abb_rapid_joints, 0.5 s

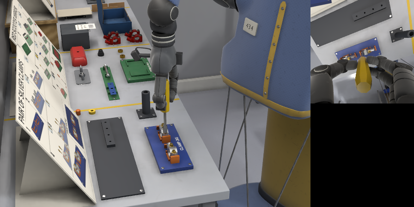R joints 133 18 -116 126 -56 26 -25, 553 18 135, 0 1 -100, -75 -66 -1, 19, tips 0 -22 158, 15 19 160, -15 20 160. Torso joints 515. Base. Camera 1287 977 813, -52 -70 -49, -80 60 -2
MoveAbsJ [132.7,17.8,-116.1,126.3,-56.4,25.8,-24.5], vmax, fine, tool0;
g_MoveTo 18.5;
Set_thumb [0.0,-21.9,158.1];
Set_index [15.2,18.7,160.0];
Set_middle [-15.2,19.5,159.9];
Set_torso [515.5];
Set_base [0.0,0.0,0.0];

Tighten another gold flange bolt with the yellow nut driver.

MoveAbsJ [130.0,18.9,-112.9,126.1,-60.3,25.2,28.8], vmax, fine, tool0;
g_MoveTo 3.8;
Set_thumb [0.0,-18.0,155.8];
Set_index [15.2,15.0,158.4];
Set_middle [-15.2,15.8,158.5];
